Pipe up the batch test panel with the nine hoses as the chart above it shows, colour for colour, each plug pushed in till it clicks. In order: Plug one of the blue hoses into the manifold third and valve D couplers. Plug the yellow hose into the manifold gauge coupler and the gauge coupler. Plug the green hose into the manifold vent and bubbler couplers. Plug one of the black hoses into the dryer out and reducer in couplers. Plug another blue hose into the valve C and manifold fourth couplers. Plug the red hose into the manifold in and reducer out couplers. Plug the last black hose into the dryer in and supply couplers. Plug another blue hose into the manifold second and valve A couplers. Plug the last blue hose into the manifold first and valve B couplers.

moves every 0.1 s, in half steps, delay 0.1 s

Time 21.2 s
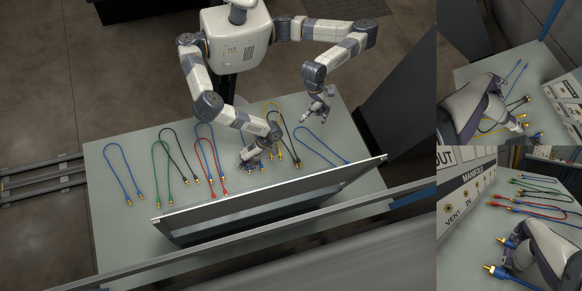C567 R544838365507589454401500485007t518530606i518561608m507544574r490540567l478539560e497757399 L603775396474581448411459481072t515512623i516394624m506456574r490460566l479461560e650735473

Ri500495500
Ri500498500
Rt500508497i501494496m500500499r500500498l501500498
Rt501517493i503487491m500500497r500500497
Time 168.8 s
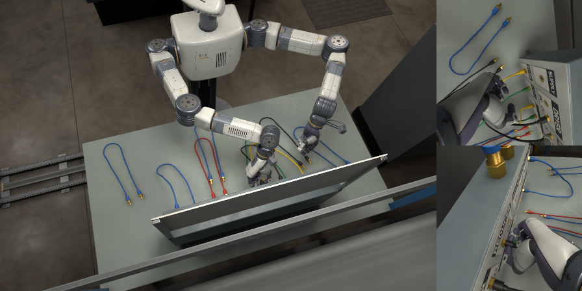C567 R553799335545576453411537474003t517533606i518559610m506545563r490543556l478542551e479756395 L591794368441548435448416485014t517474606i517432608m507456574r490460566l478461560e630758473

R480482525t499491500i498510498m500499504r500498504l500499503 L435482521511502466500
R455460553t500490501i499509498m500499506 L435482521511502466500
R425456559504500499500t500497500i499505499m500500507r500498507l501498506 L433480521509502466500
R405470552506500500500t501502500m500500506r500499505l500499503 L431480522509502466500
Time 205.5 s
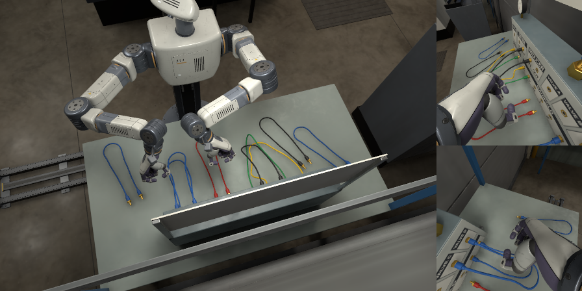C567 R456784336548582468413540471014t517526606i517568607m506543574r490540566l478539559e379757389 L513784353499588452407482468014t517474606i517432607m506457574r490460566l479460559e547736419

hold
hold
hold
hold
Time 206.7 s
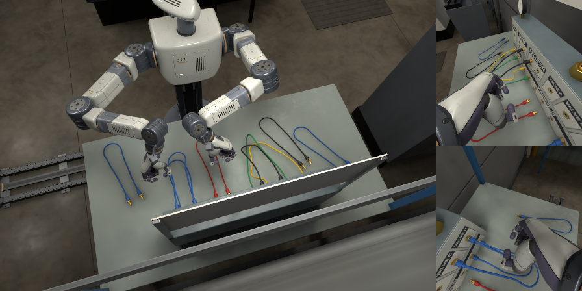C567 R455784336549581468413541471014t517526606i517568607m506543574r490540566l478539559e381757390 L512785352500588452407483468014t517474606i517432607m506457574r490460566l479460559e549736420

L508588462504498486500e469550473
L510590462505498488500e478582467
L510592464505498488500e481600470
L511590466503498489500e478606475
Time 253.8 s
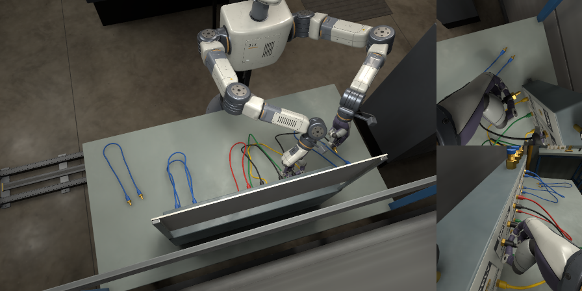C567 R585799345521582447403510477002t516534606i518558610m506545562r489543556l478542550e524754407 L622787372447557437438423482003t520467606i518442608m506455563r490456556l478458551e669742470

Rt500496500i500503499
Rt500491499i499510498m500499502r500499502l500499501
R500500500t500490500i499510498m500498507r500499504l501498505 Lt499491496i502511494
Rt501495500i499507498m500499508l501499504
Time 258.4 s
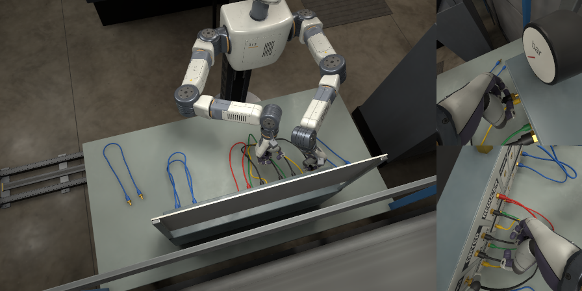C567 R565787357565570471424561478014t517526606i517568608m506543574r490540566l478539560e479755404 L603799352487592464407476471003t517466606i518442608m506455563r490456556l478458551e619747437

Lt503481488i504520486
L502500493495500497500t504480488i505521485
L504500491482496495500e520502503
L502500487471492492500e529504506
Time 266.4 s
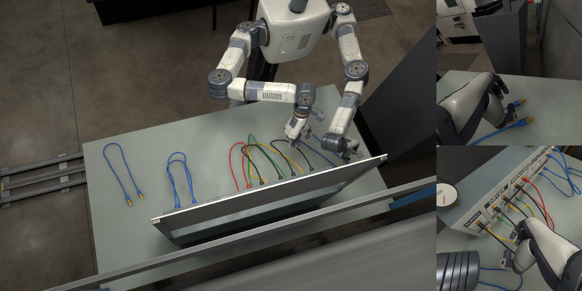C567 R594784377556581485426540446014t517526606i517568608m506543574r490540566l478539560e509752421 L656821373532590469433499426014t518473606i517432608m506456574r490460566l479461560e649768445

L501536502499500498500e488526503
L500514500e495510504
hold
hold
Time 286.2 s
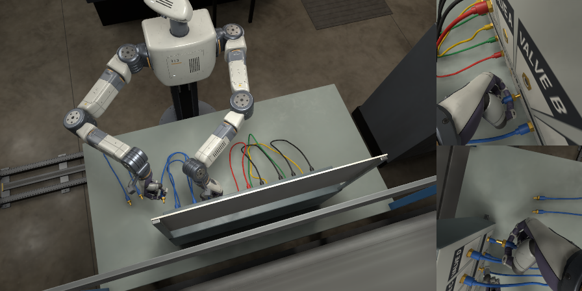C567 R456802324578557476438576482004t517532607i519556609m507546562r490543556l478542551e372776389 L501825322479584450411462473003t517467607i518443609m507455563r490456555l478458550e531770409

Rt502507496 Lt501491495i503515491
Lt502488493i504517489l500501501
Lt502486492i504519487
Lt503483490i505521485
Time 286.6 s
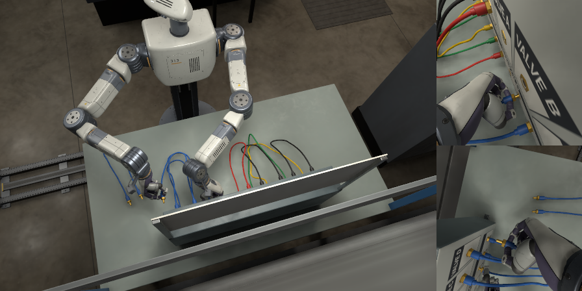C567 R456802324578557476438576482004t518532607i519556609m507546562r490543556l478542551e372776389 L501825322480584450411462473003t517467607i518443609m507455563r490456555l478458551e530770409

Lt503481489i505523483
Re500498500 L502500491493496496500t503481488i505523482e500510500
L502500487484492494500e502518501
Re498496501 L505498480479492493500
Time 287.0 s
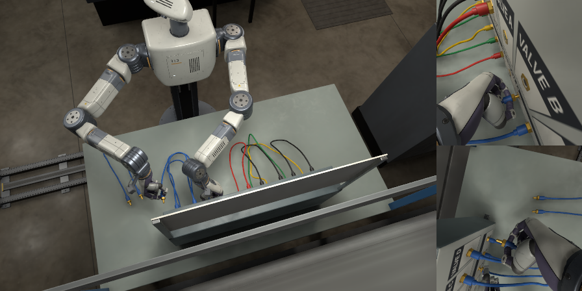C567 R456802324578557476438576482004t518532607i519556609m507546562r490543556l478542551e371776389 L501825321481583448411463473003t516467606i519443608m507455563r490456555l478459551e530770409

L506496477479492493500
L507494473
L508494471t505481488i505523483
L508492471496500499500t506480488i506525483
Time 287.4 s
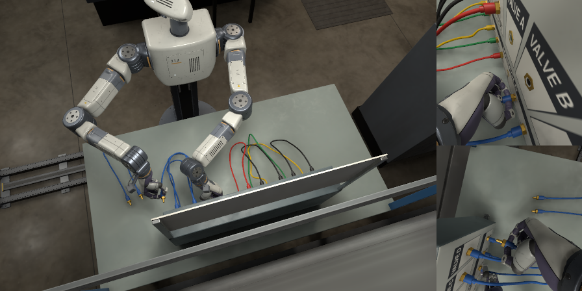C567 R456801325578557476438576482004t518532607i519556609m507546562r490543556l478542551e371775389 L502825318487577437411463472002t515466606i518442609m507455563r490456555l478459551e530772409

L507492479
L506496486
L504498493
L502500501
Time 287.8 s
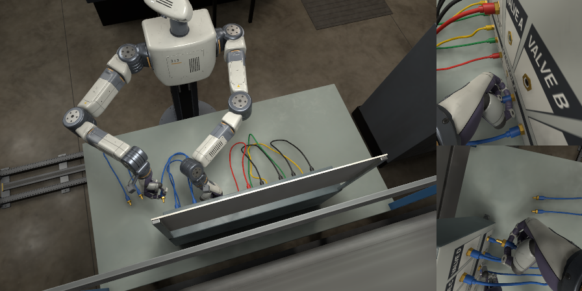C567 R456802324578557476438576482004t518532607i519556609m507546562r490543556l478542551e371775389 L501825318487576436411462473002t515465606i518442609m507455563r490456555l478459551e530772409

L502502506
L500500506
Lt503481488i505524484
Lt503484490i505521486m500500499
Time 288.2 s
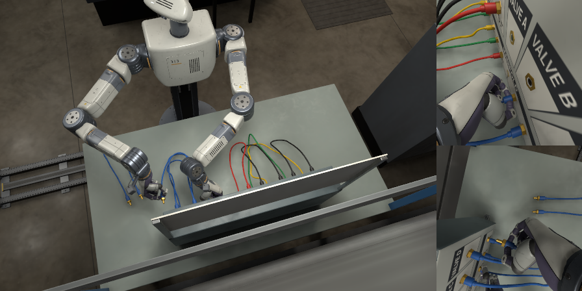C567 R456802324578558476438576482004t518532607i519556609m507546562r490543556l478542551e371775389 L501825319487576436411463473002t517466607i518443609m507455563r490456555l478459551e532772409

Lt503482489i505522485
Lt503479487i505524482
hold
Lt501489494i502513493
Lt500501500i499500500
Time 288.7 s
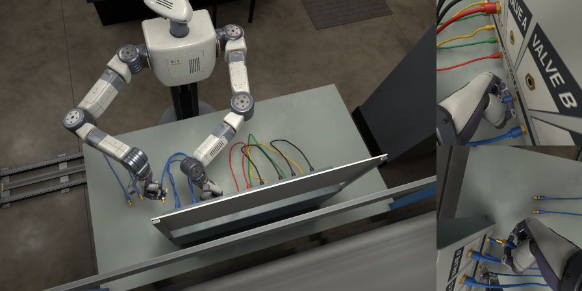C567 R456802324578558476438576482004t518532607i519556609m507546562r490543556l478542551e371775389 L501825319487576436411463473003t517466607i519443610m507455562r490456555l478459551e532772409

L501500502500500500500t500503500i499498499
Lt499505501i496497499
Lt499509500i498489498m500501504r500502502l500501502
Lt499510501i498488498m500501506r500501503l500501503
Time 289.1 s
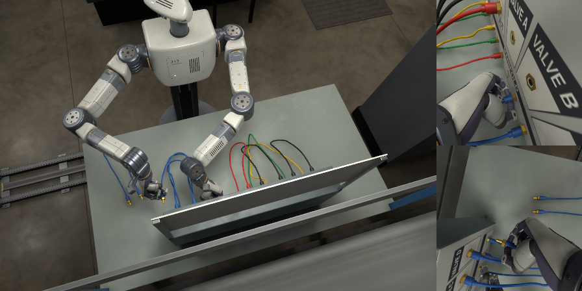C567 R456802324578557476438576482004t518532607i519556609m507546562r490543556l478542551e371775389 L501825319487576436411463473008t517471607i519440610m507455562r490456555l478459551e532772409

Lt500503499i499493498m500500507r500502507l501503504
Lt500498499i499500499m500500506r500501504l501501505
Lm500500506r500503504
Li500502500m500501505r500502504l501500503
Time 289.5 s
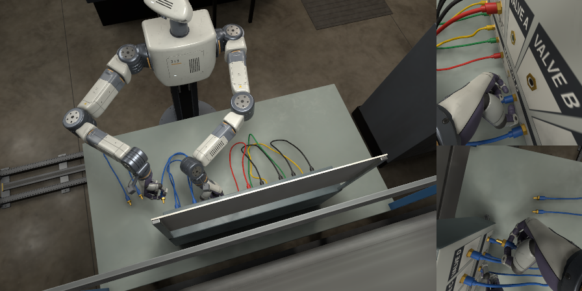C567 R456802324578557476438576482004t518532607i519556609m507546562r490543556l478542551e371775389 L501825319487576436411463473017t517475607i517431608m507456570r490459561l478461556e532772409

L499480519m499500503l500500502
L499452548m499500503l500500502
L500420550r500499501
Ri502486491 L500402527r500499501
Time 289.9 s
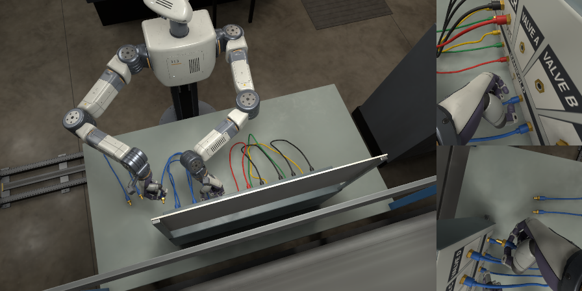C567 R456802324578557476438576482004t518532607i519556609m507546562r490543556l478542551e371775389 L501818326487576436411463473015t517474607i517432608m506456574r490461565l478461559e537769410

R500472500 L498394507
R499432498 L498390501
R520416505501500504500t501508495i502485490 L512400505501500504500
R552426514501498510500t500507496i501486491 L533408513498500509500e535464515
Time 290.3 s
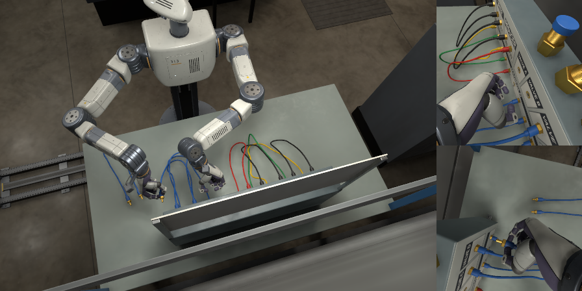C567 R456793324578558476438576482004t518532607i520556609m507546562r490543556l478542551e372773388 L501796328487576436411462473015t517474606i517432608m506456575r490460566l478461559e539757411

R580458518501496518500t501508495i502485490 L561436524497502518500
R598492522502496522500t501507495i503486491 L587472535497504526500
R605516524503496524500 L601498542497506532500
R605520524501496525500 L605506545495506533500
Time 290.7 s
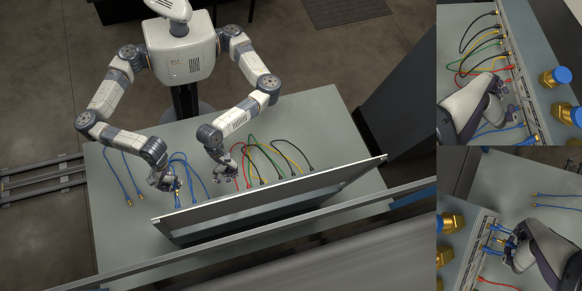C567 R473787328570568479429568481004t519532607i518556609m507546562r490543556l478542551e388765382 L515785334475572435417449475015t517474606i517432608m506456575r490460566l478461559e555753417

R603518524501496525500 L603506545495506533500
R601516527501496525500 L601506546497504532500
R601518527501496525500 L601506546497504532500
R603520524501496525500e623466515 L600508544495506533500
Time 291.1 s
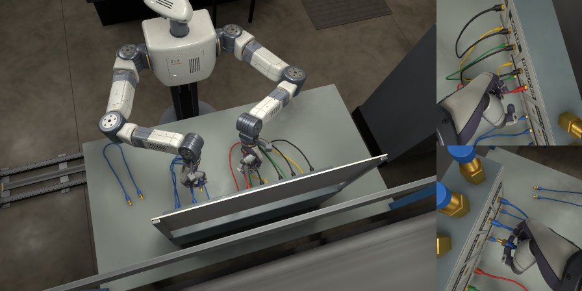C567 R495791333557580481418553479004t519532607i518556609m507546562r490543556l478542551e412761378 L536785343456561434432430480015t517474606i517432608m506456575r490460566l478461559e581760433

R602522521502496522500e630464525 L600508544494506531500
R598518515502498520500t499508495i503485490e629480538 L598506543496504530500
R573518500501498516500t499507496i503486491e614484540 L583504536497504526500
R541516476t500509494i504484489e575494530 L562504528497504520500
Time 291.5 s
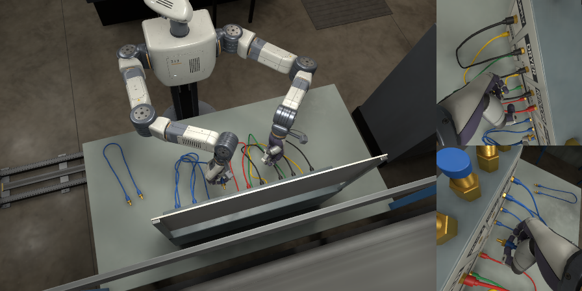C567 R516796337543589484411540478004t518532607i519556609m507546562r490543556l478542551e440755383 L557786353442547434449415485015t517474606i517432608m506456575r490460566l478461559e596768452

R513510467t501512493i504482488e539500518 L536504517499502513500
R501506481t501514492i504480486 L512500505
Rt501513492i504481487 L500500500500500500500
Rt500508495i503485490r500500499l500501499
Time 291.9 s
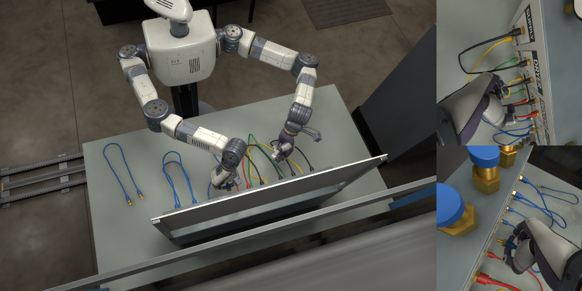C567 R519798333542589484410538478004t518532607i519556609m507546562r490543556l478542551e451754387 L564787356437542435455412486015t517474606i517432608m506456575r490460566l478461559e600771460

Rt500507496i503486492
Ri502486491
Rl501500500
hold
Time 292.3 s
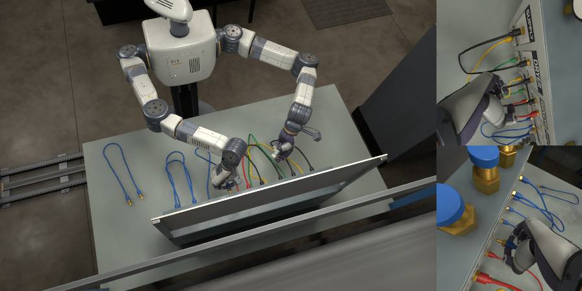C567 R519798333542589484410538477004t518532607i519556609m507546562r490543555l477542550e451754387 L564787356437542435455412486015t517474606i517432608m506456575r490460566l478461559e600771460

hold
hold
hold
hold
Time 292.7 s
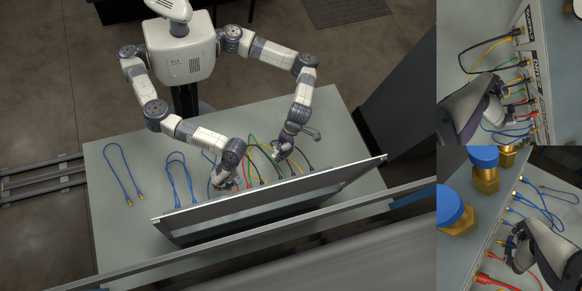C567 R519798333542589484410538477004t517532607i521556609m507546562r490543555l478542550e451754387 L564787356437542435455412486015t517474606i517432608m506456575r490460566l478461559e600771460

hold
hold
hold
hold
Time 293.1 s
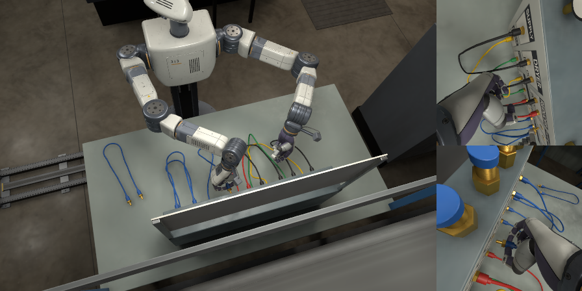C567 R519798333542589484410538477004t517532607i521556609m507546562r490543555l478542550e451754387 L564787356437542435455412486015t517474606i517432608m506456575r490460566l478461559e600771460

hold
Rt502507496i501486491
hold
hold
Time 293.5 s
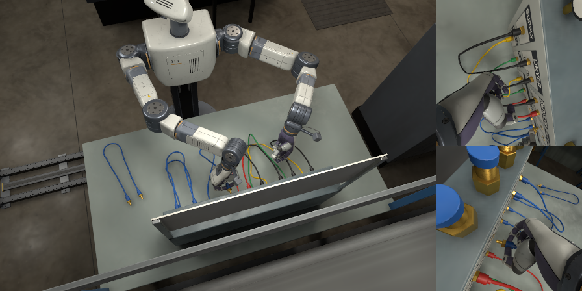C567 R519798333542589484410538477004t518532607i519556609m507546562r490543555l478542550e451754387 L564787356437542435455412486015t517474606i517432608m506456575r490460566l478461559e600771460

R500502500498502501500
R501504498491506498500
R500504494487508498500
R500506492485510498500
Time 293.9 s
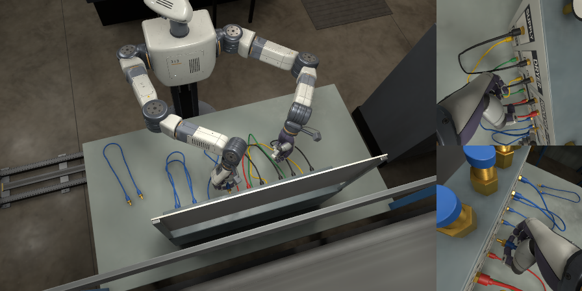C567 R519799332542588479410538478004t518532607i518556609m507546562r490543555l478542550e450754387 L564787356437542435455412486015t517474606i517432608m506456575r490460566l478461559e600771460

R500506492487510498500
R502504493491508498500
R504500491
R504500491
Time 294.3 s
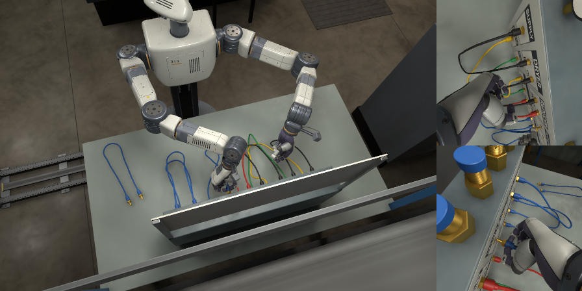C567 R519799330541586469409537481004t518532607i518556609m507546562r490543555l478542550e449755386 L564787356437542435455412486015t517474606i517432608m506456575r490460566l478461559e600771460

R504500491
R505498488t501508495
R505498488t502511493i504483489
R501502498t502514491i505481486
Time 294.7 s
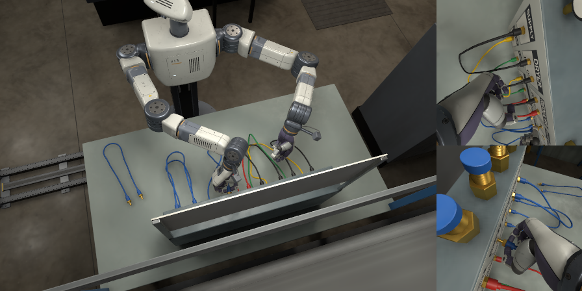C567 R520799329541586469409537481004t518532607i518556609m507546562r490543555l478542550e452755388 L563786356437542434455412487015t517474606i517432608m506456575r490460566l478461559e600771460

R498506501t502516490i505480485
Ri505480486
Rt502515491
hold
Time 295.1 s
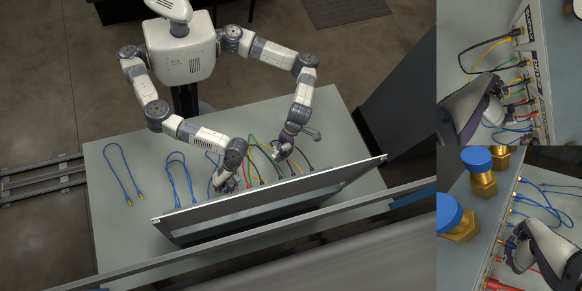C567 R520799329541585469409537481003t518532607i518556608m507546562r490543555l478542550e451755387 L564787356437542435455412486015t517474606i517432608m506456575r490460566l478461559e600771460

hold
Rt501513492i504482487
R499500498t501513493i504482488
Rt502515491i505480486
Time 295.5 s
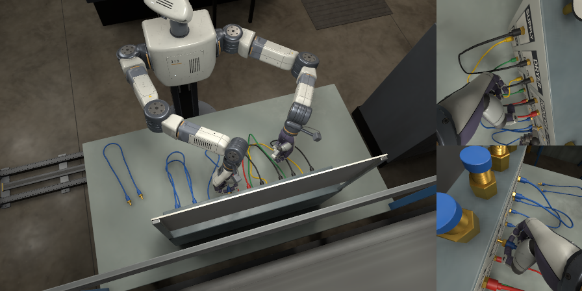C567 R520799329541586469409537481003t518532607i519556608m507546562r490543555l478542550e451755387 L564787356437542435455412486015t517474606i517432608m506456575r490460566l478461559e600771460

Rt502511494i504483489
R501500496t501507496i503487492
R500500494t501509494i503485490
R500500492t502512493i504483488
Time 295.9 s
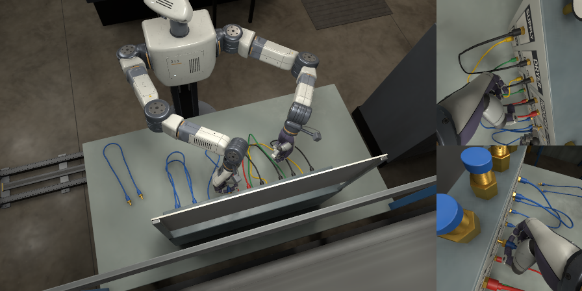C567 R520799329541586469409537481004t518532607i518556609m507546562r490543555l478542550e452755387 L564787356437542434455412486015t517474606i517432608m506456575r490460566l478461559e600771460

R502502491t502514492i504481487
Rt503516490i505479484
Rt503518489i505477483
R500500494t503519488i505477482
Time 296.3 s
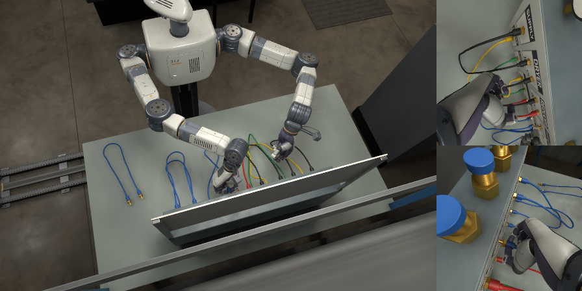C567 R520799328541586469409537481003t517533606i518556608m507546562r490543555l478542550e453755388 L564786356437542434455412486015t517474606i517432608m506456575r490460566l478461559e600771460

hold
Ri505477483
R500500494498500499500
R503500489489504497500
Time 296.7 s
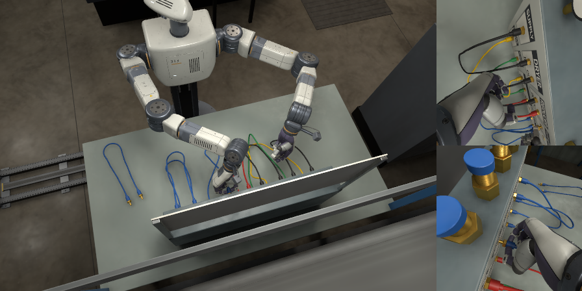C567 R520799328541585469409537481003t517533606i519557609m507546562r490543555l478542550e453755388 L564786356437542434455412486015t517474606i517432608m506456575r490460566l478461559e600771460

R506500484480508495500
R507498481477510494500
R508496477480508495500
R510494470489504497500
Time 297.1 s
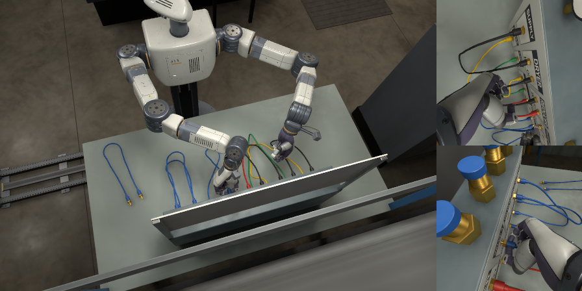C567 R521799326542579456409537481003t516534606i518557609m507546562r490543555l478542550e451755387 L563786356437542434455412487015t517474606i517432608m506456575r490460566l478461559e600771460

R511494468
R510496476t505520487i506474482
R505496482
R503498489
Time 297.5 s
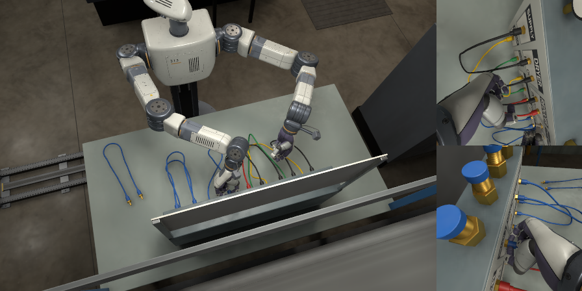C567 R521798324542578453409537481002t513535605i518558609m507546562r490543555l478542550e453756388 L563786357437542434455412487015t517474606i517432608m506456575r490460566l478461559e600771460

R501502496
R499502504
R498502507
R498502507
